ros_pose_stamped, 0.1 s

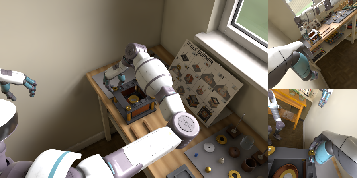R 720 -211 134, 0 -1 -100, -25 97 -1, 16, tips 20 42 152, 34 80 154, 8 75 153. L 501 177 255, 1 0 -100, -50 86 -1, 58, tips 21 -19 153, 30 -97 154, 6 -97 155. Base. Camera -123 -447 1100, 66 10 -75, 15 -99 0
right_pose: {position: {x: 0.7203, y: -0.2105, z: 0.1342}, orientation: {x: -0.124, y: 0.992, z: -0.004, w: 0.000}}
right_gripper: {position: 0.0158}
right_thumb: {thumb_x: 0.0197, thumb_y: 0.0416, thumb_z: 0.1522}
right_index: {index_x: 0.0340, index_y: 0.0801, index_z: 0.1539}
right_middle: {middle_x: 0.0083, middle_y: 0.0754, middle_z: 0.1525}
left_pose: {position: {x: 0.5009, y: 0.1769, z: 0.2550}, orientation: {x: -0.261, y: 0.965, z: -0.003, w: 0.004}}
left_gripper: {position: 0.0579}
left_thumb: {thumb_x: 0.0215, thumb_y: -0.0190, thumb_z: 0.1533}
left_index: {index_x: 0.0298, index_y: -0.0974, index_z: 0.1544}
left_middle: {middle_x: 0.0060, middle_y: -0.0972, middle_z: 0.1546}
base: {forward: 0.0000, left: 0.0000, turn_left: 0.000}

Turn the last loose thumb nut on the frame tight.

right_pose: {position: {x: 0.7183, y: -0.2097, z: 0.1362}, orientation: {x: 0.102, y: 0.995, z: 0.001, w: 0.004}}
right_gripper: {position: 0.0000}
right_thumb: {thumb_x: 0.0246, thumb_y: 0.0637, thumb_z: 0.1436}
right_index: {index_x: 0.0320, index_y: 0.0681, index_z: 0.1499}
right_middle: {middle_x: 0.0083, middle_y: 0.0674, middle_z: 0.1495}
left_pose: {position: {x: 0.5004, y: 0.1777, z: 0.2552}, orientation: {x: -0.261, y: 0.965, z: -0.003, w: 0.004}}
left_gripper: {position: 0.0577}
left_thumb: {thumb_x: 0.0216, thumb_y: -0.0190, thumb_z: 0.1533}
left_index: {index_x: 0.0303, index_y: -0.0977, index_z: 0.1548}
left_middle: {middle_x: 0.0060, middle_y: -0.0969, middle_z: 0.1541}
base: {forward: 0.0000, left: 0.0001, turn_left: 0.000}
